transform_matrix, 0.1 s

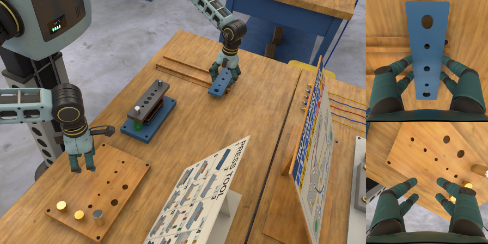R 394 -306 109, 0 1 -100, 61 -79 -1, 36, tips 19 -26 131, 19 26 131, -19 26 131, -19 -26 131. L 587 313 28, 0 0 -100, 100 1 0, 49, tips 19 32 130, 19 -33 131, -19 -33 131, -19 33 131. Camera 791 -629 803, -24 62 -74, 90 43 7
right matrix: 0.791 0.612 -0.001 0.394 0.612 -0.791 0.008 -0.306 0.004 -0.007 -1.000 0.109; gripper: 0.036; thumb: 0.019 -0.026 0.131; index: 0.019 0.026 0.131; middle: -0.019 0.026 0.131; ring: -0.019 -0.026 0.131
left matrix: -0.007 1.000 -0.005 0.587 1.000 0.007 0.000 0.313 0.000 -0.005 -1.000 0.028; gripper: 0.049; thumb: 0.019 0.032 0.130; index: 0.019 -0.033 0.131; middle: -0.019 -0.033 0.131; ring: -0.019 0.033 0.131

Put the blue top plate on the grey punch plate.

right matrix: 0.541 0.841 0.000 0.389 0.841 -0.541 -0.001 -0.381 -0.001 0.001 -1.000 0.093; thumb: 0.019 -0.027 0.131
left matrix: -0.007 1.000 0.001 0.583 1.000 0.007 0.001 0.306 0.001 0.001 -1.000 0.053; gripper: 0.034; thumb: 0.019 0.003 0.120; index: 0.019 0.012 0.111; middle: -0.019 0.012 0.110; ring: -0.019 -0.012 0.110
